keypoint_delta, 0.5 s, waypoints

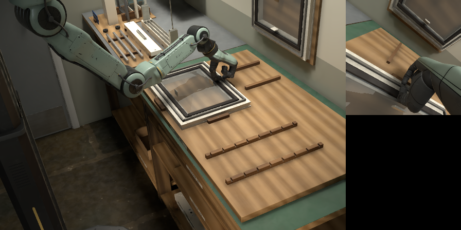R 123 928 1558, -8 100 -4, 95 8 31, 0, tips 22 42 129, 26 65 130, 8 54 76, -13 51 67. Base. Camera 979, -6 57 82, 100 10 0

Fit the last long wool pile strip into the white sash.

R496466498495499499504499501t500496500i499508501m500498510r500499506 B500500500
